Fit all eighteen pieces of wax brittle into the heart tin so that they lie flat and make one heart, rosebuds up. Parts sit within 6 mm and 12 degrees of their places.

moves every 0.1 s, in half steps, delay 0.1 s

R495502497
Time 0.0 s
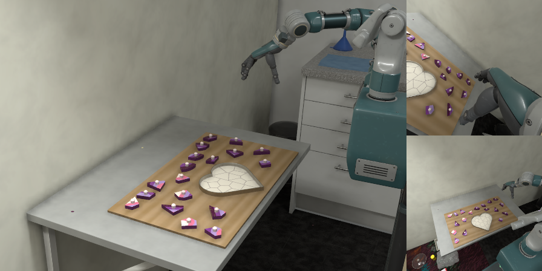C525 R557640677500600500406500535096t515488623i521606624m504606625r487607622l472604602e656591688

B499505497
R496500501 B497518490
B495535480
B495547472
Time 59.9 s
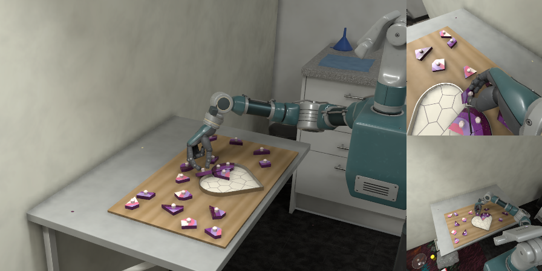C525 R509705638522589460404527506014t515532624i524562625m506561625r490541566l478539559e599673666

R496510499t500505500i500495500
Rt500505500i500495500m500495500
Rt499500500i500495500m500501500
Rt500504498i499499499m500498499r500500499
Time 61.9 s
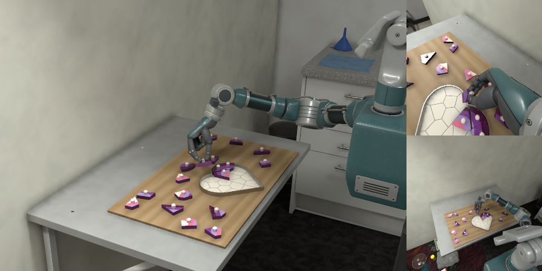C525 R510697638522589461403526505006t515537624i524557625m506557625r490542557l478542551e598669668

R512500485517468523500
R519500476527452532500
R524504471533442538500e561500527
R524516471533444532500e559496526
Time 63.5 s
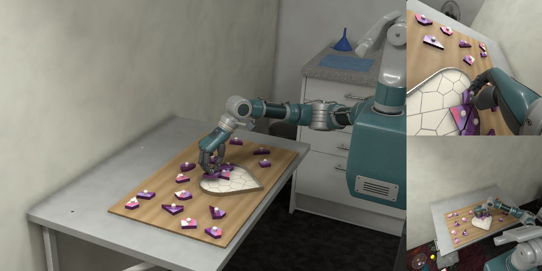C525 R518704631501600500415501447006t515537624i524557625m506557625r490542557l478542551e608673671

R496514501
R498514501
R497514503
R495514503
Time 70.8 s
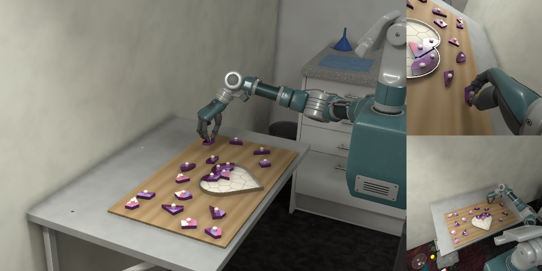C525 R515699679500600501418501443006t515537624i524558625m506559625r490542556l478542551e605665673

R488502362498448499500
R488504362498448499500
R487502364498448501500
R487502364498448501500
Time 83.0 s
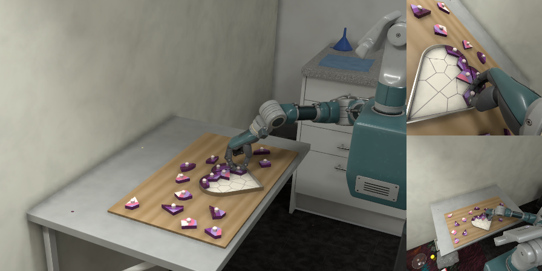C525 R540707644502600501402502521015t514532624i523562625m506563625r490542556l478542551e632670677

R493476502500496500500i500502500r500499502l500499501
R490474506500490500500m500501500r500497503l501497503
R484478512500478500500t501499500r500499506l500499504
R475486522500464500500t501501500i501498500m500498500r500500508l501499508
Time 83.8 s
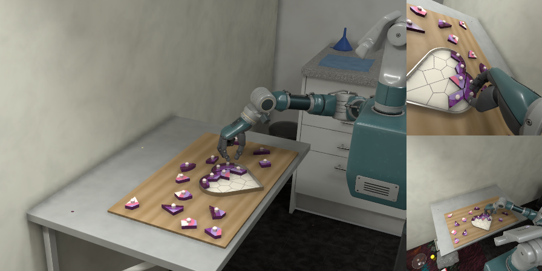C525 R533701650502600501402502478015t515532624i523562625m506562625r490540566l478539559e630666679

R456502542499428502500t500501500i500499500m500499500r499500500l501500500
R456502542499428502500t500498501i500501500r500500501
R456504542499428502500m500501501l500500501
R456506542499430502500
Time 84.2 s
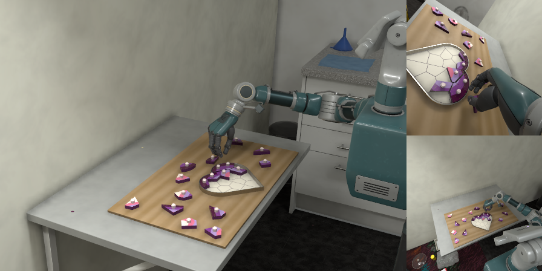C525 R524701659501600501430501429014t515532624i524561625m506561625r490540566l479539559e614667675

R459512537499436502500
R464518532500448500500
R475522524502466501500
R483518516502480501500
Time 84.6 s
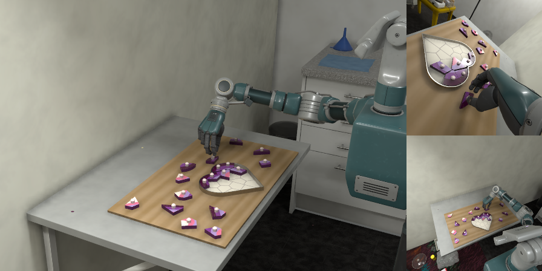C525 R519702665500600500459500409014t515532625i524561625m506561625r490540566l479539560e600665670

R489514509
hold
hold
R493504504
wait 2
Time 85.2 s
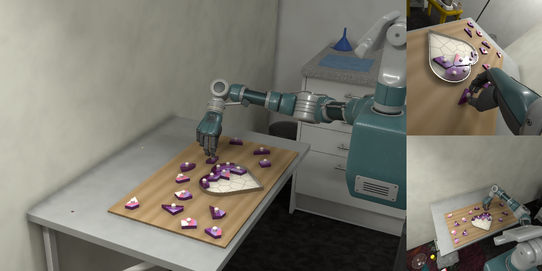C525 R518704666500600501464501407015t515532625i524561625m506561625r490540566l479539560e595664668

hold
R495512505
R495522505
R495524505
R493520502t500504500i500498500m500497500
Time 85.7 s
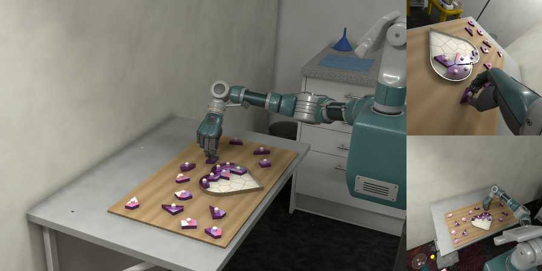C525 R518707666500600501464501407015t515532625i524561625m506561625r490540566l479539560e595666668

R493516502t500503500i500499500m500499500
R493512502t500508498i500497499m500497499r500500498l500500498
Rt500505500i500496500m500496500r499500500l501500500
Rt500505500m500495500
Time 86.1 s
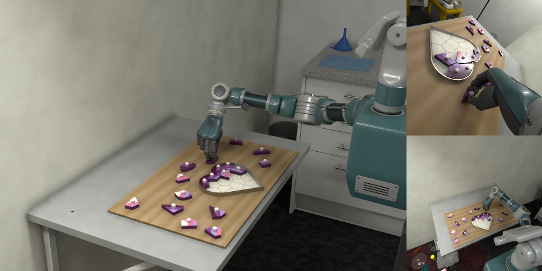C525 R518708666500600501464501407008t515536624i524559625m506559625r490540565l479539559e595666668

Rt500501500i500501500m500500499r500500501l500500501
Rt500505498i499499499m500499498r500500499l500500499
Rt501508497i499498499m500498498r500500497l500500497
Ri499497499
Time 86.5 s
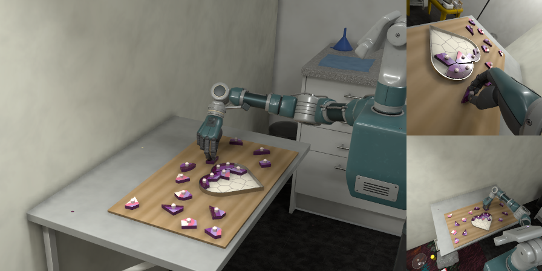C525 R518708666500600501464501407007t515537624i523559625m506559625r490540565l479539558e595666668

Ri499496499m500496499r500500497l501500497
R491508502t500507498r500500497
R491506502l501501498
R493504502r500500497l500501498
R493496502
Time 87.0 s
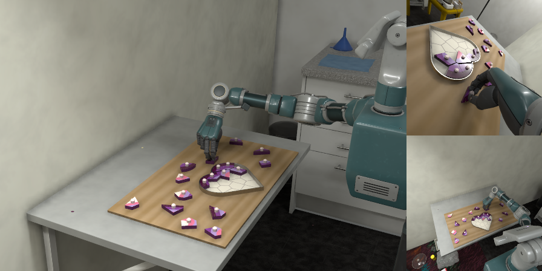C525 R518708666500600501464501407006t515537624i523559625m506558625r490540561l479540555e595666667

R493488502r500501497l500500498
R496472501500504500500e542484528
R500464500500510500500r500501498l500501498
R507466496500524500500
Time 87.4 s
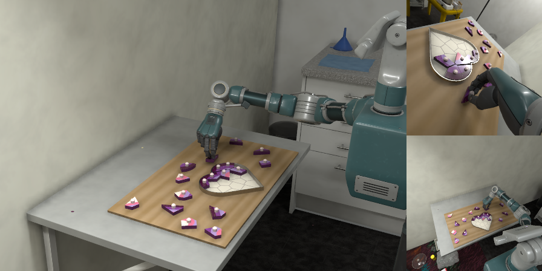C525 R518705666500600501463501407006t515537624i523559625m506558625r490540558l479540553e596665668

R516478488500540500500
R526488482501558498500r500501499l500501499
R535496478500570500500
R538500473500578500500
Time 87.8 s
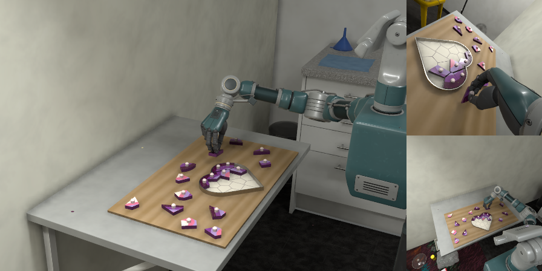C525 R522699663501600502440502420006t515537624i523559625m506558625r490541557l478541551e608665674

R539502471498580501500r499501499
R536500468498580501500
R535502470498578499500
R535502470500578500500
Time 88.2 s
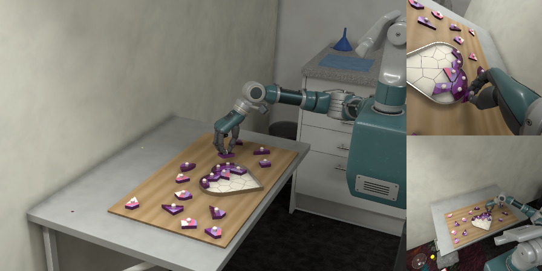C525 R531699658500600501407501463006t515537624i523559625m506558625r490542556l478542551e628665679

R536504473500578500500
R532506475499570502500e548482507
R526510482498558501500
R516520488498538499500
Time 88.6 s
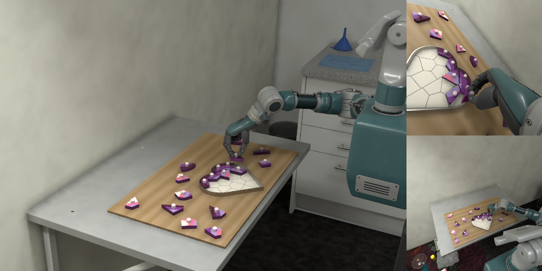C525 R540699652499600501402499520006t515537624i523559625m506558625r490542556l478542551e635664680

R506528493499522498500
R499524498501510498500
R496512499
hold
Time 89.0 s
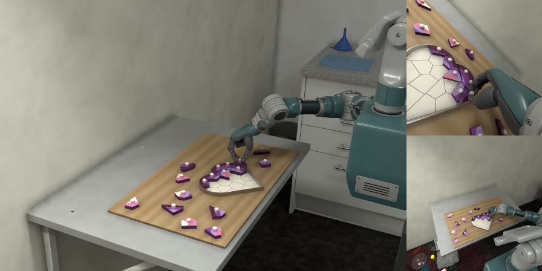C525 R542703651500600501406500534006t515537624i523559625m506558625r490542556l478542551e635666679

hold
hold
R498504501500502500500
R500504500498504499500
R500506500496504499500
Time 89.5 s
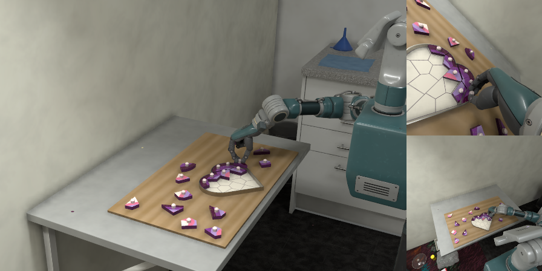C525 R542704650500600500406500535006t515537624i523559625m506558625r490542556l478542551e635666679

R498510499
R498514501
R496514501
R496514501
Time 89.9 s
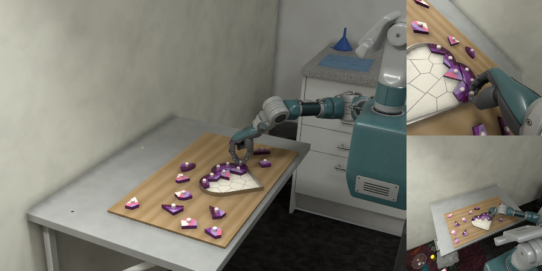C525 R543705650500600499407501536006t515537624i523559625m506558625r490542556l478542551e636666679

R494514498
R496512499
R496508499
hold
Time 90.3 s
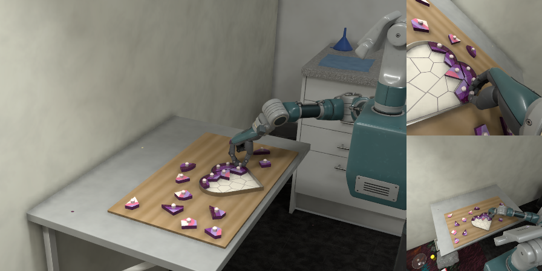C525 R542707650500600499407501536006t515537624i523559625m506558625r490542556l478542551e636667679

hold
R496504501t500506498i500497499m500498499r500501500
R496506501t500502500i500499500m500499500r500501500
Rt500499500i500501500m500501500r500499500
R496506501t500499500i500502500m500502500r500499500
R496506501t500498500i500502500m500502500
R496502501t500497500i500503500m500503500
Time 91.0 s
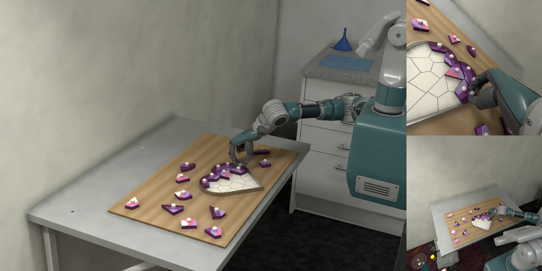C525 R542707650500600499407500536009t515536624i523560625m506560625r490542556l478542551e636667679

R496494501t500494500i500505500m500505500r500500501l500499501
R496486501t500493500r500498503
R499478502500498500500t500496500i500502500m500502500r500499506l501498505
R505474503500492500500l501499503
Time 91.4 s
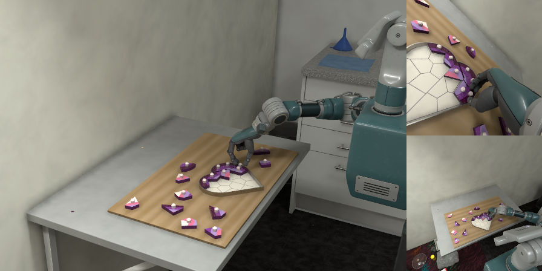C525 R542705650500600499407501536020t515530624i523565625m506564625r490541558l478541552e636667679

R516478510502478501500r500500503l501499506
R527486516502464501500t500503500i500498500m500498500r500500505l501499505
R541494524500450500500i500499500m500499500r500500504
R552500529500438500500t501508498i500497499m500497499r500500501l500500499
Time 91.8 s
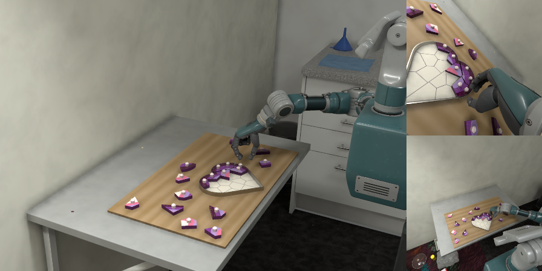C525 R549701653500600500401500513017t515531624i523563625m506563625r490540565l479539559e645660680

R558502532500432500500t500501500i500499500m500499500r500500501l500500501
R556502532500432500500t500503499i500498500m500498500r500500499l500500499
R546508529499440502500t500497501i500500501m500500501r500500501l500500501
R537518523499450502500t500501500i500499500m500499500
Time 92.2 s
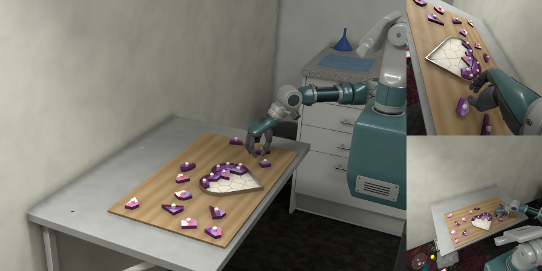C525 R561701659500600500405501468012t515534624i523562625m506561625r490540565l479539559e658651680

R525522515500466500500t500498501m500501500
R512518509500480500500
R503512505
R499506502501496498500t500499500
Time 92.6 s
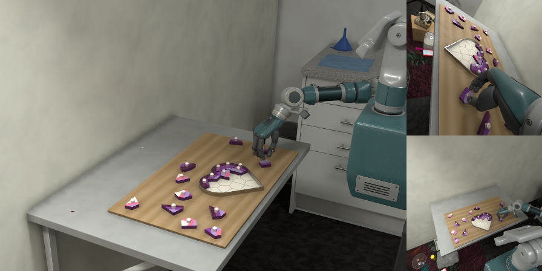C525 R565704661500600500412500452014t515533624i523561625m506562625r490540566l478539559e660650679

Rm500499500
hold
R496504501
hold
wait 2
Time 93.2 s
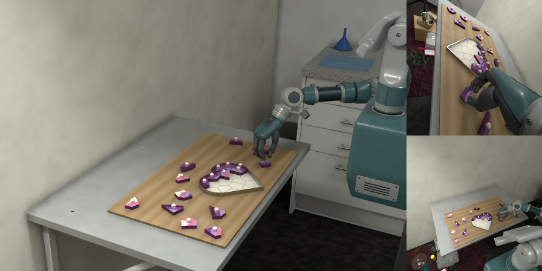C525 R565705661501600500413501451014t515532624i523561625m506561625r490540566l478539559e660650679

R496510501500502500500
R496518501
R496522501
R496520501
R496514501
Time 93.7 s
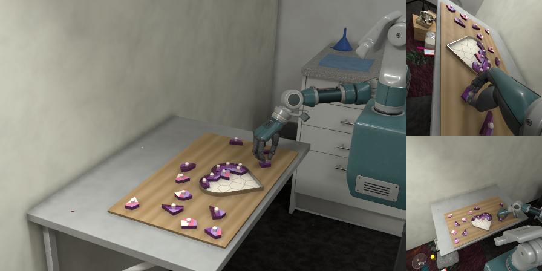C525 R565707661501600500412501452014t515532624i523561625m506561625r490540566l478539559e660651679

R496510501t500503500i500498500m500498500
Rt500505500i500496500m500495500
hold
Rt500506500i500496500m499500500
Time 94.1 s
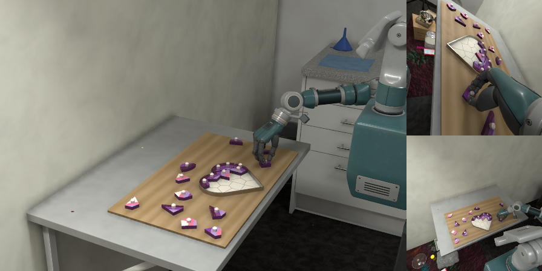C525 R565708661501600500412501452012t515533625i524560625m506560625r490540566l478539559e660651679

Rt500506500i500501500m500501500
Rt500504499i500499500m500497499
Rt501507497i499496498m500495498r500500498l501500498
Rt501507497i499494498m500494498r500500497
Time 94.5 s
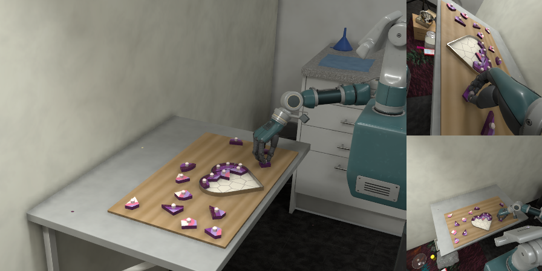C525 R565708661501600501412501452007t515537625i524559626m506559626r490540566l478539559e660651679

Rt501509497i499494498m500494498l501501497
Rr500500497
R498506499r500500497l501500498
R498504499i499496499l500500498
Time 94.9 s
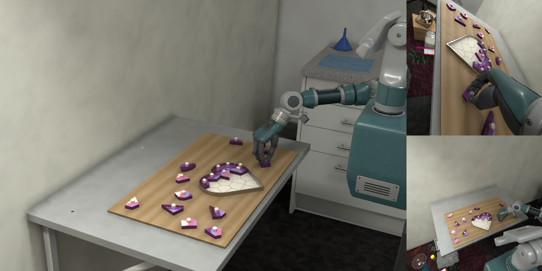C525 R565708661501600501412501452006t515536624i524557625m507557625r490540562l479540556e660651679

R498502501r500500497l500500498
R498494501
R496484501r500501497l500501498
R493470496500504500500
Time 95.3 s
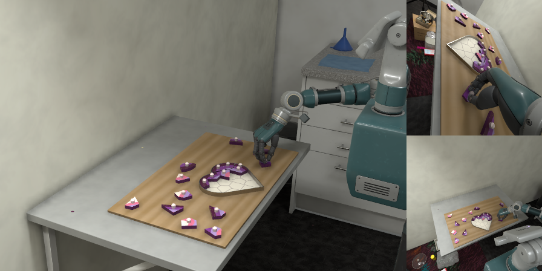C525 R565707661501600500412501452006t516536624i524557625m507557625r490540559l479540553e660651679

R486464492500510500500
R474466483500522500500t500509497r500501498l500501498
R460476471500534500500
R447488457500550500500
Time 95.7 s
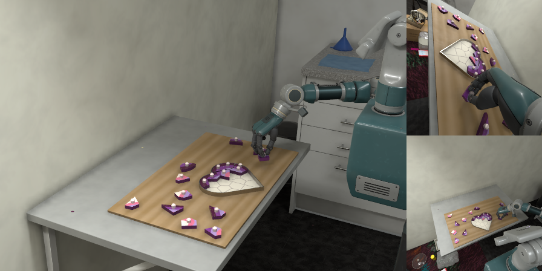C525 R561700658501600500406501465006t515536624i524557625m507557625r490542556l478541551e658651680

R437496450502562501500r499502499
R430500444500570500500e451524505
R428502443500572500500
R426502443502574501500
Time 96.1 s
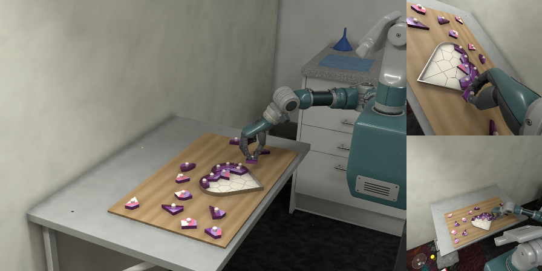C525 R550699648501600500400501504006t515536624i524557625m507557625r490543556l478542551e648658680

R426502443502574501500
R426502443501574502500
R428502443499574502500
R428502443500574500500
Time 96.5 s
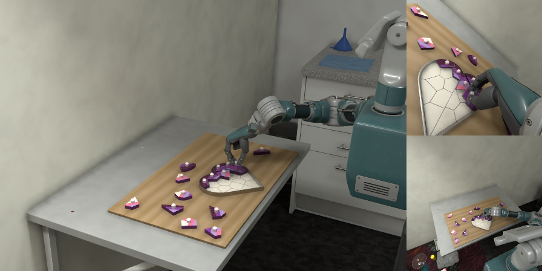C525 R534699635499600500418499558006t515536624i524557625m507557625r490543556l478542551e613673673

R429504441501574498500e363514432
R436508445501566498500e382472447
R446512454501554498500e405430468
R464520472502536501500e440428486
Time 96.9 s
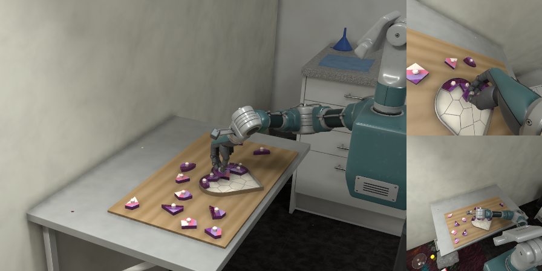C525 R522699624500600500452499588006t515536624i524557625m507557625r489543556l478542551e587669661

R478528484502522501500e469456494
R489524493e491478502
R493514496498504499500e498480506
Re504480509
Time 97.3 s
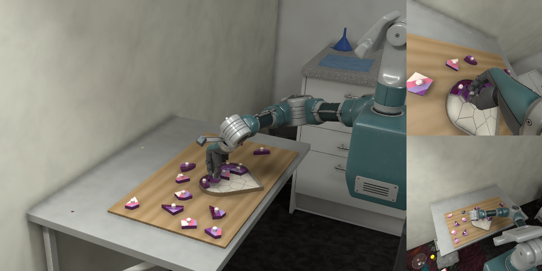C525 R519703622499600501462498592006t515536624i524557625m507557625r489543556l478542551e582662659

hold
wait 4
R497504497
hold
hold
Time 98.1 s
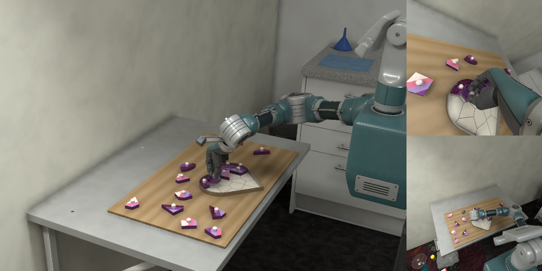C525 R519703622499600501462499593006t515536624i524557625m507557625r489543556l478542551e582662659

hold
R494504498499500498500e504486509
R494504498497498497500e505480512
R494508498497498497500e504480509
R496512499e506482510
